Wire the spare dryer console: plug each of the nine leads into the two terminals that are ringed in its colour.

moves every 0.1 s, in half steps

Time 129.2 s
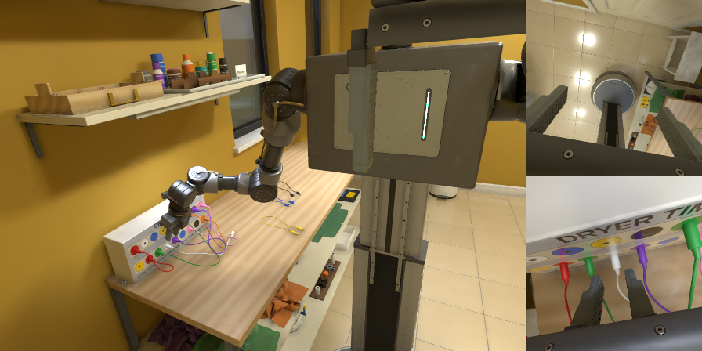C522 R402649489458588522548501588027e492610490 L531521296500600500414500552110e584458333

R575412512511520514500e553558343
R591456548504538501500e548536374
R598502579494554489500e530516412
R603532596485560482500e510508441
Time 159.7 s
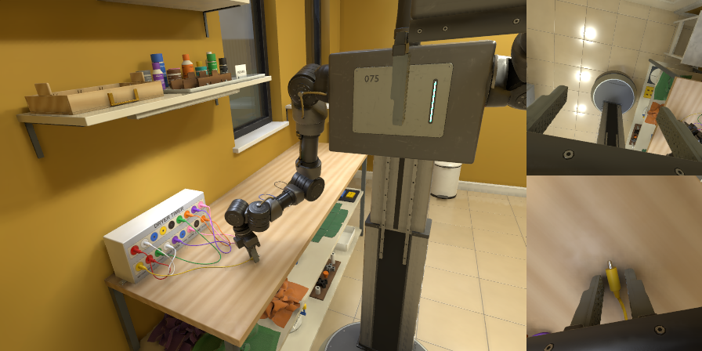C522 R477678484518598510549500413027e531617508 L551522327500600500414500551110e604458365

hold
hold
hold
hold
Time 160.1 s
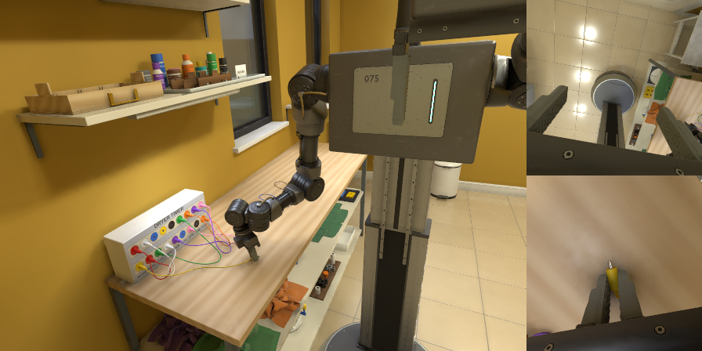C522 R477678484518598510549500413011e531617508 L551522327500600500414500551110e604458365

R498484498
R491454497500496500500
R464440494500478500500
R424450493500452500500
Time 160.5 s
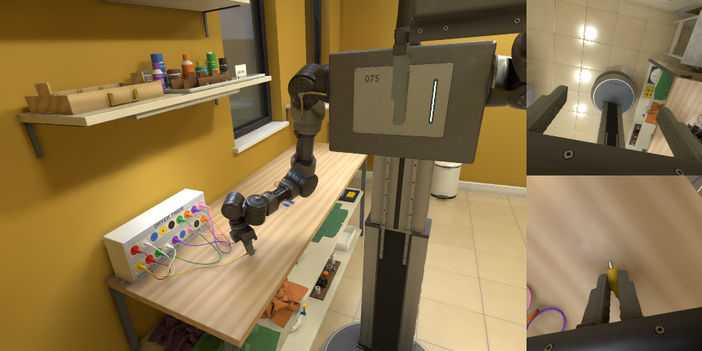C522 R472670483516598512558501418011e526615513 L551521327500600500414500551110e604458365

R393468490500432500500
R383480489500424500500
R390482494500424500500
R401472501498424500500
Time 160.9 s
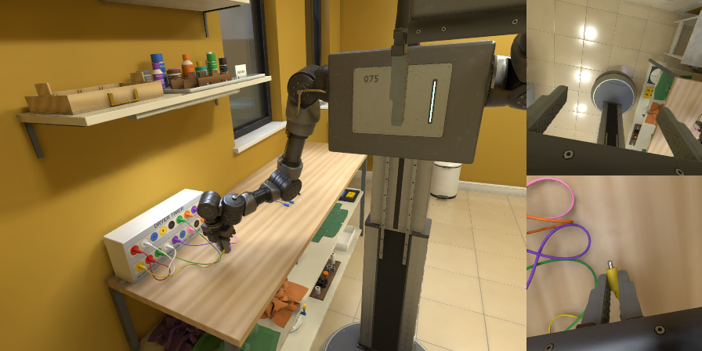C522 R449665481509598519591500460011e510615507 L550522327500600500414500551110e604458365

R414462506498422502500
R421452511500422502500
R425450513500422502500
R425450511500422500500
